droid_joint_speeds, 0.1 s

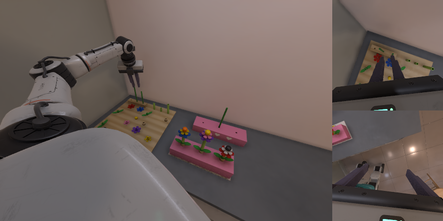R joints -29 130 54 112 128 -92 51, 366 -246 339, 0 0 -100, 0 -100 0, 128. L joints 71 90 -62 74 75 -83 38, 404 721 197, 20 27 -94, 81 -58 0, 22. Torso joints 392. Base. Head 51 40. Camera 124 66 551, 48 60 -64, 78 -63 0

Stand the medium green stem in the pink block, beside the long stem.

[0.00, 0.00, 0.00, 0.00, 0.00, 0.00, 0.00, 0.00, -0.06, 0.03, -0.02, -0.21, 0.07, 0.12, -0.21, 0.83, 0.000, 0.000, 0.000, 0.00, 0.00, 0.00]
